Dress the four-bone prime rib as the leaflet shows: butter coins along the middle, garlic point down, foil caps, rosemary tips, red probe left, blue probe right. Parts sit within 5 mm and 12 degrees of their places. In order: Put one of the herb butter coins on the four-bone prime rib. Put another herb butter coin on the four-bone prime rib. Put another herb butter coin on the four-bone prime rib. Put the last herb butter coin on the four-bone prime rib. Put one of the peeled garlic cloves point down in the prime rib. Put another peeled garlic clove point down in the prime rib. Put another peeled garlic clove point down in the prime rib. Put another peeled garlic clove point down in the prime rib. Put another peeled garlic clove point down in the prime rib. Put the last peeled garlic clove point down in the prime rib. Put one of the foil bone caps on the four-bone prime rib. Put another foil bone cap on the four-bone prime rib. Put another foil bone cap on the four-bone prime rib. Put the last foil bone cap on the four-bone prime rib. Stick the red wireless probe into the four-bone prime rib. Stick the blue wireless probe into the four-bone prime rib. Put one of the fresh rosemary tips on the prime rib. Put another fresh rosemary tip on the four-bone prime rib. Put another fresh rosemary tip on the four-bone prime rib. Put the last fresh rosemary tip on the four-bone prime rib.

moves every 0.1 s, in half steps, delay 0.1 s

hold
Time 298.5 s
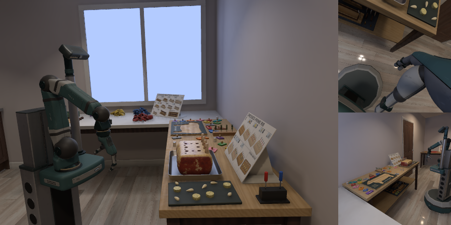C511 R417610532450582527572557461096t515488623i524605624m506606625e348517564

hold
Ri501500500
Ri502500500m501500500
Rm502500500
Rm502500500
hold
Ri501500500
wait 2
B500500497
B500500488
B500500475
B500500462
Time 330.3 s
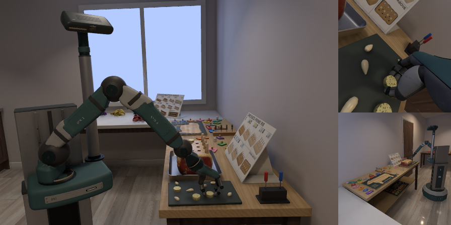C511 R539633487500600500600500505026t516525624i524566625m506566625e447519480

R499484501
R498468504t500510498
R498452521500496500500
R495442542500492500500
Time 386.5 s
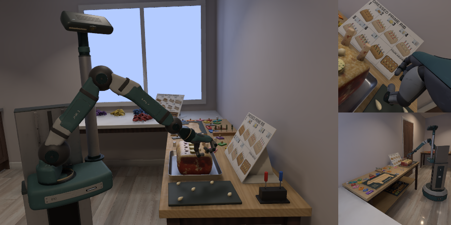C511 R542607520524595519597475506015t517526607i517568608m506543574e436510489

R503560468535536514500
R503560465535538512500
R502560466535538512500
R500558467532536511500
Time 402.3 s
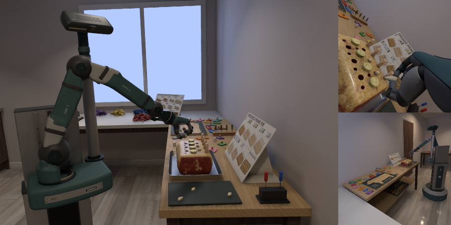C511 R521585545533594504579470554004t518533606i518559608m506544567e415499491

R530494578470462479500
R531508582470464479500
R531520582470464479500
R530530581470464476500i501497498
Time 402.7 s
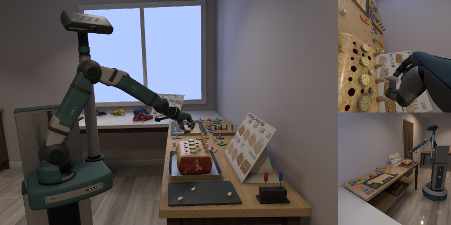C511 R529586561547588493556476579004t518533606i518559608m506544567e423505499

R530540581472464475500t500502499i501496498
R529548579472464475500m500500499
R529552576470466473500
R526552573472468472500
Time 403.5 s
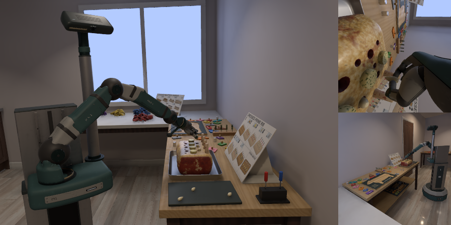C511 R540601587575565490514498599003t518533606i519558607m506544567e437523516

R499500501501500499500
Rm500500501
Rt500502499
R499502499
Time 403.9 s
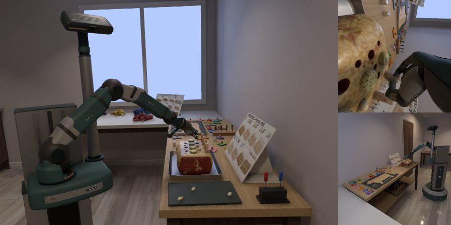C511 R540601587576565491514498599004t518533607i518558608m506544567e437523516

R499508499
R500514500i500498499m500500501
R500518500t500501499m500499502
R500520500i500499499
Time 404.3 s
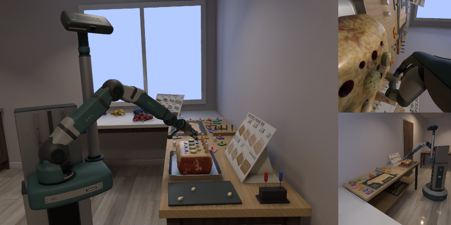C511 R540604587576565491514497599004t518533607i518558608m507544568e438524517

R500520500m500500502
R500518500m500500502
R500512500
R499508499i500499500
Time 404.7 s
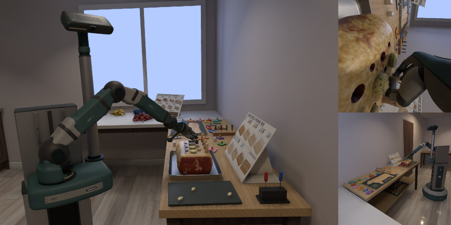C511 R540608587576565491514497599003t518533607i518559608m507543570e439525517

Rm500500499
R499502501t500499500i500501500
Rt500498500i500502499
R500500500
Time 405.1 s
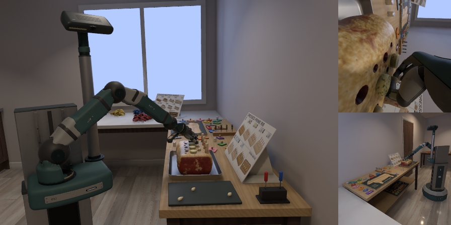C511 R540609587576565491514497599005t518532606i518560608m507543570e439526518

Ri500501500
Ri500501500m500500501
Rm500500503
Rt500501500i500501500m500500504
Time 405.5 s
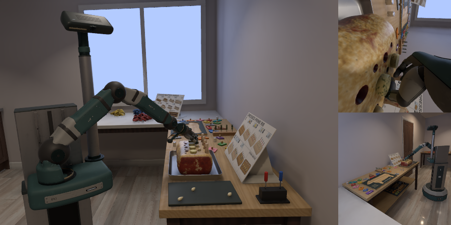C511 R540608587576565491514497599007t518531606i518561607m507543570e439526518

hold
hold
Rm500500501
hold
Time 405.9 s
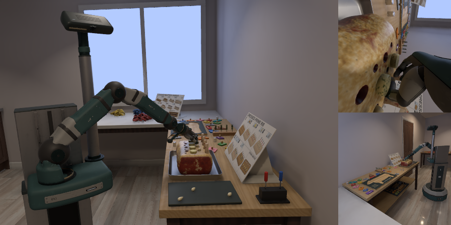C511 R540608587576565491514497599006t518532606i518562607m507543573e439526518

R500492500
R500480500
R496470490503504503500t499494500i499505500
R493466474508510509500
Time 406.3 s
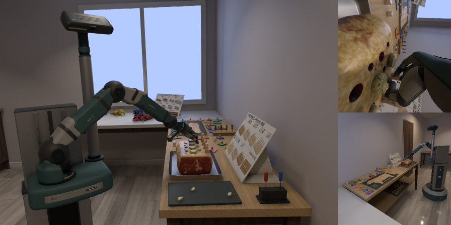C511 R540605586575566491515497599007t518531606i518563607m507543574e438524517

R491470451516518515500
R486484429523528522500
R486492413528536528500
R485496409530538527500
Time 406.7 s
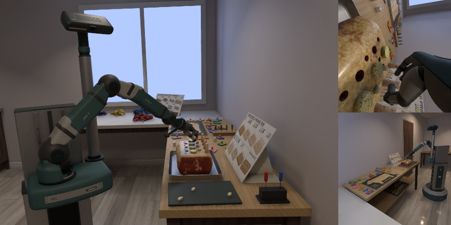C511 R537601573562578489535485592014t517526606i517567607m507543574e434516509

R485496409531538526500
R485496409530540524500
R485498409530540524500
R485498409530540524500
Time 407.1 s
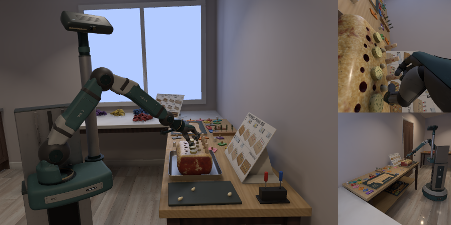C511 R532601554544590493564474573014t517526606i517567607m507543574e430509500

R486500410530540521500
R486502410532542520500
R486506410530542518500
R486514413530542518500
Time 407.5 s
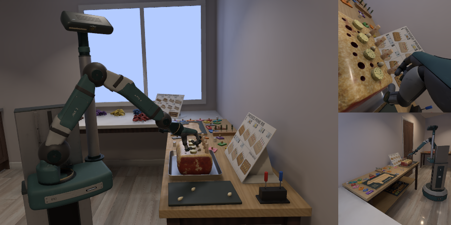C511 R528602536529596504586472543014t517526606i517567607m507543574e426504493

R486524419532542517500
R485534421530542516500
R487542423530542516500
R488548424532542514500
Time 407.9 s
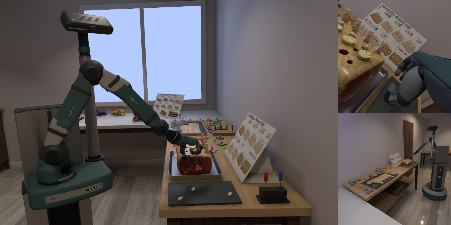C511 R525609520521596520597477507014t517526606i517567607m507543574e426503488

R487552426531544513500
R485554427532544511500
R484556428532544511500
R484558428531544510500
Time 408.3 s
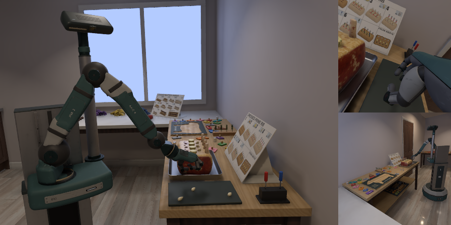C511 R522620506521591536595489471014t517526606i517567607m507543574e431506484

R486552437526538508500
R491536451520528507500
R493522469511518503500
hold
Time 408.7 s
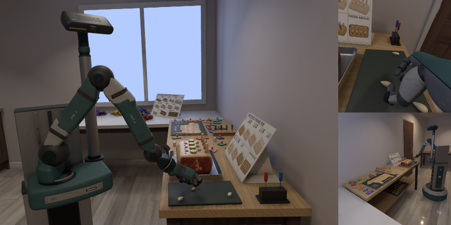C511 R520628496526585545587500450014t517526606i517567607m507543574e436509481

hold
R500498497500500500500
hold
hold
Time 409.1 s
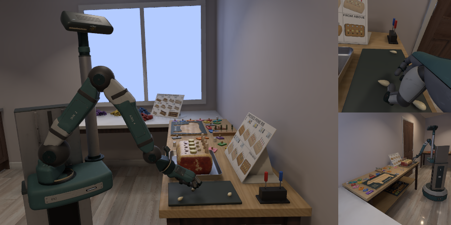C511 R520629495527585545586500449014t517526606i517567607m507543574e436509481

R504512504
R509524510500498500500
R513532515500496500500
R513534515
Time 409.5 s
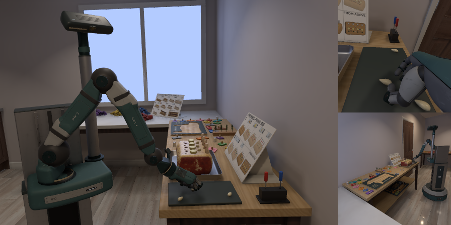C511 R521633497526585545587500450014t517526606i517567607m507543574e440512482

R509526510500498500500
R507518507
R504510504
R501506501
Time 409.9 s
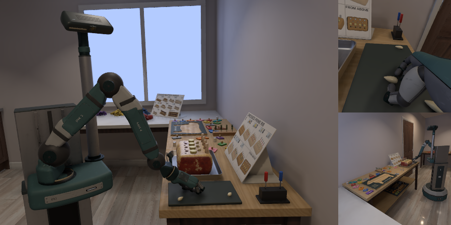C511 R523637499525585546587500451014t517526606i517567607m507543574e444516483

hold
Rt500505500i500496500
hold
Ri500496500
Ri501496500
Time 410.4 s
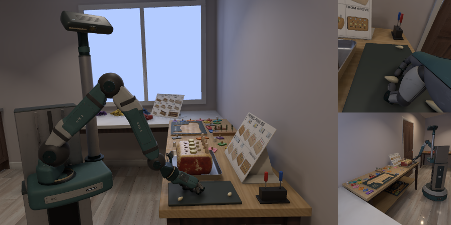C511 R523637499525585546587500451009t518530606i518564607m507543574e444516483

Rt500502500i501496500
Ri501496500
Rt499503500i500496500
R500502500i500498500
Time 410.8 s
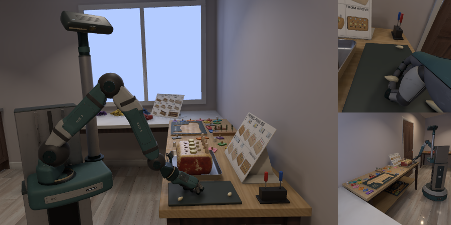C511 R523638499525585546587500451005t518532606i519560607m507543574e444516483

Rt499500500i500499500
Rt500501499i500498499m500500497
hold
Rt500503499i500497499m500500497
Rm500500497
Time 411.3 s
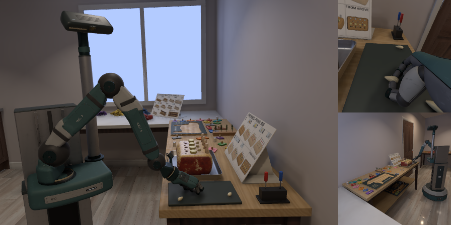C511 R523638499525585546587500451003t518533606i518559607m507543571e444516483

hold
Rm500500497
R500500500
R499488501499498499500
R498472504496496498500m500501498
R499460511489488497500t500501499m500501499
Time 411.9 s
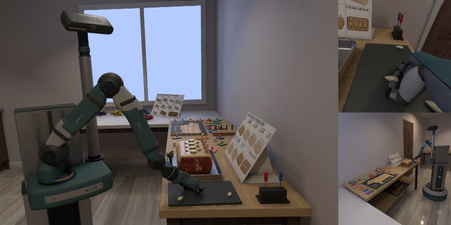C511 R523636499525585545588499452003t518533606i518559608m507543567e442514483

R500452521480478493500
R501448531474468492500m500500501
R501446537469464490500
R500444538467462487500
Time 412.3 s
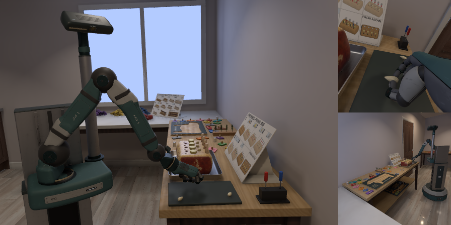C511 R523626504522591536595488470003t518533606i518559608m507544567e435508484

R498444540467462487500
R498446540467462487500
R498446540467462487500
R498448540467464484500
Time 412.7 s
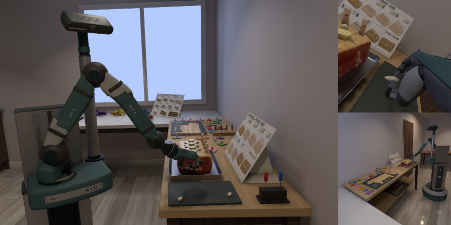C511 R523614511524595518597475503003t518533606i518559608m507544567e426503486

R498452542467464484500
R498458545467464484500
R498466548467464484500
R496476552468464483500
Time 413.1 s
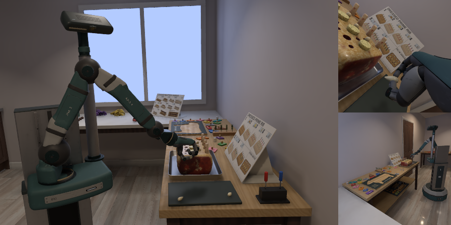C511 R523604519533594502588469536003t518533606i518559608m507544567e421501487

R497484557467464481500
R496492561468464480500
R495498563468464480500
R495502563468464480500
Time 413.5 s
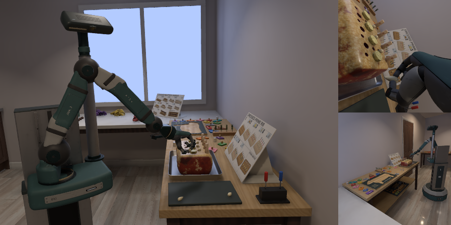C511 R523601530547588490570470565003t518533606i518559608m507544567e421501491

R494504565470464479500
R494504565470466476500
R495502563470466476500
R494504565470466476500
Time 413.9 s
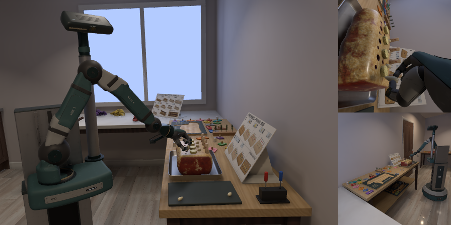C511 R523601544564575485545479587003t518533606i518559608m507544567e423504497

R494504562470468476500
R496502549477474480500
R497500535484482485500t500501500
R495502518
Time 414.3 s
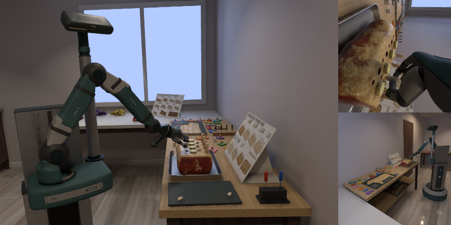C511 R523601555578561486524492597003t518533606i518559608m507544567e425506501

hold
R499500501
hold
hold
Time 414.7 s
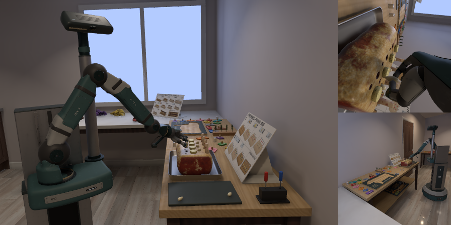C511 R523601557580559487521493598004t518533607i518559608m507544567e425506502

R500508500
R500516500t499500499i500498499m500500501
R500522500i500499499m500500502
R499522499
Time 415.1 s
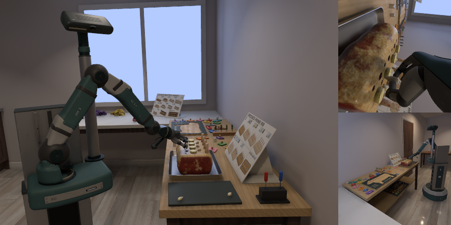C511 R523604557580559487521493597004t517533606i518559607m507544568e426507503

R499522499m500500502
R500520500i500499500
R500516500m500500502
R500510500
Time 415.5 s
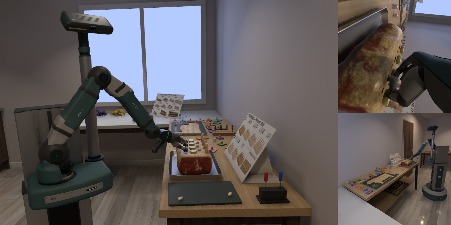C511 R523609557580559487521493597004t517533606i518559608m507544570e429509504

Ri500499500m499500500
Rt500499500i500501499m500500499
hold
Rt500499500
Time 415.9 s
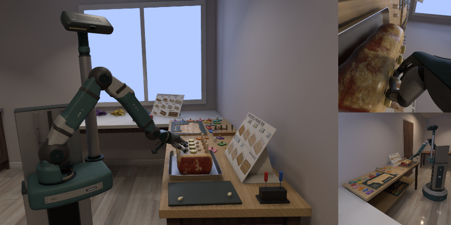C511 R523609557580559487521493597005t517532606i518560607m507544570e429510504

hold
hold
R499488499
R497474497t500494501i499507500m500500501
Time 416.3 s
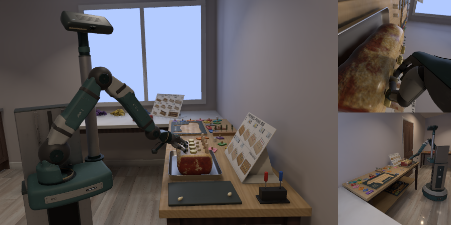C511 R523608557580559487521493597006t517531606i518560607m507544570e428509504

R496466487504506504500t500495501i499507501m500500502
R494466473512512511500t500496500
R491476451522522518500m499500503
R486488434529530523500i500501500
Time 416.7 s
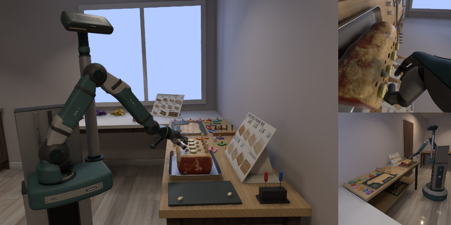C511 R521602551574566486530486594014t517527606i517567608m507544572e423505499

R487496426530532524500m500500502
R487498426530534524500
R487496426531536523500m500500501
R487496426533536521500
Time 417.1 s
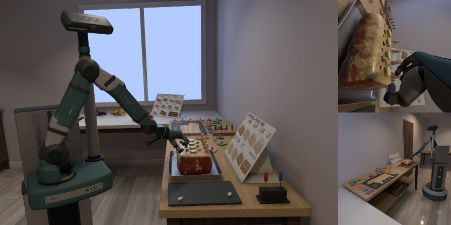C511 R517602535557581487556473578014t517527606i517568608m506544574e419501492

R488498424532536520500
R489498426532538520500
R487498426532538520500
R487500426530538518500
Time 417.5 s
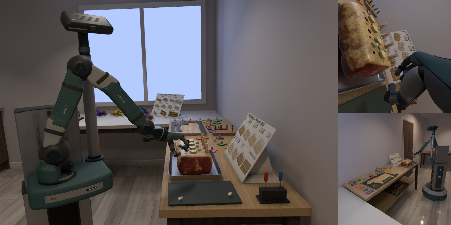C511 R514602521541591494579468552014t517527606i517568608m506544574e414498486

R488504427530538516500
R488512430532538514500
R488518433532540514500
R486526434531540513500
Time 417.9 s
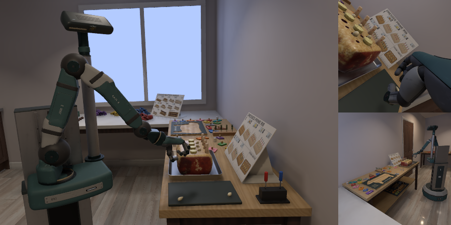C511 R510604507530595507593469519014t517527606i517568608m506544574e412497482

R488532436532538511500
R489538437532540511500
R489544440532540511500
R489548443532540509500
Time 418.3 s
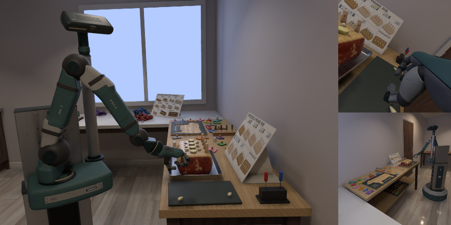C511 R507612495526594522596477483014t517527606i517568608m506544574e416498480

R487550444531540507500
R486550443531540507500
R486550443531540507500
R486548445529540506500
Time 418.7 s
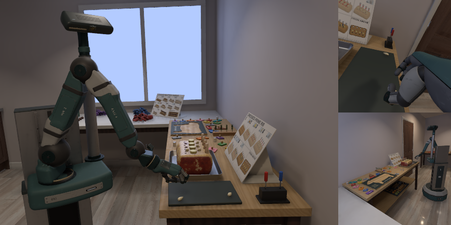C511 R505623484530588536587490451014t517527606i517568608m506544574e424502477

R489538456524532505500
R492526467515522502500
R495512480508512500500
R498504491
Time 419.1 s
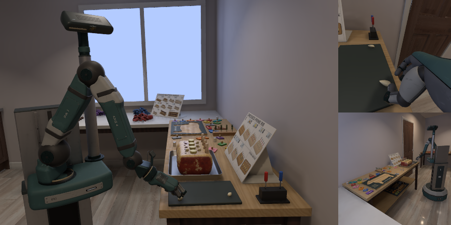C511 R503629478535584542577500436014t517527606i517568608m506544574e429504474

hold
hold
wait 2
R506510503
R511524509500498500500
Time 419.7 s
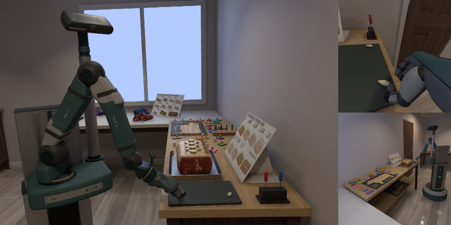C511 R503629477535584542577500436014t517527606i517568608m506544574e430505474

R516532512500496500500
R516532512500496500500
R511526512
R507518507500498500500
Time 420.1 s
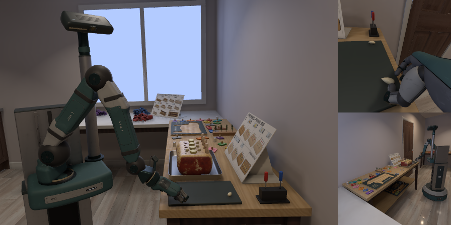C511 R506636480534584543578500438014t517527606i517568608m506544574e437510475

R504510504
R503506503
hold
hold
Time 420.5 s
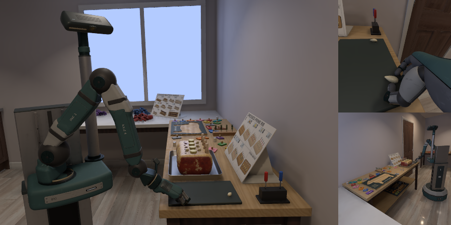C511 R507637481533584543579500438014t517527606i517567607m506544574e439511475

Rt500504501i500496501
hold
Ri500495500
R500504500500500500500t500503500i501495500
Ri501495500
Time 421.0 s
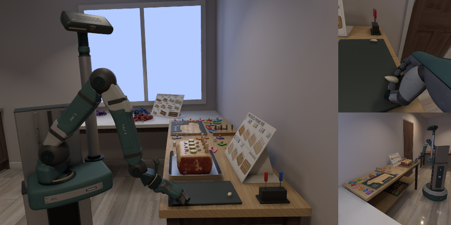C511 R507637481534584543579500438009t518530607i518564608m506544574e439511475

Ri501495500
Rt499497500i500495500
Rt499498500i499500500
Rt500501499i500499499m500500499
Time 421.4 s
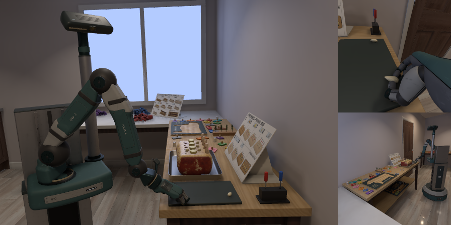C511 R507637481534584543579500438006t518531606i519558608m506544574e439511475

Rt500503499m500500497
hold
Ri500498500m500500497
Rt499502500m500500497
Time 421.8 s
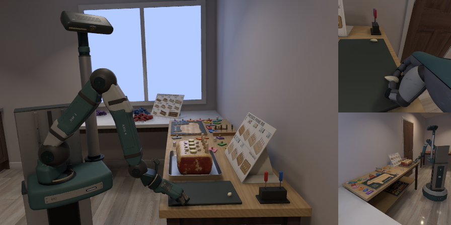C511 R507638481534584543579500438004t518532605i519559607m506544572e439511475

hold
Rm500500497
R499500499
R500488500
